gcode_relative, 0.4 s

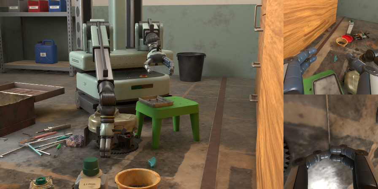R 715 -395 20, 22 -12 -97, 82 -52 25, 0, tips 0 -8 129, 12 6 130, -12 5 130. L 664 -110 363, 83 -31 -47, -35 -94 0, 75, tips 0 47 146, 12 -45 147, -12 -45 147. Camera 1989 -900 585, -87 45 -21, 46 89 0

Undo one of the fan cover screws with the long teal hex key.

T1 G91 G1 X-2.6 Y-7.9 Z1.8 A-0.6 B-0.1 C0.8 S0.0
T2 G91 G1 X0.0 Y0.0 Z0.0 A0.0 B0.0 C0.0 S75.5
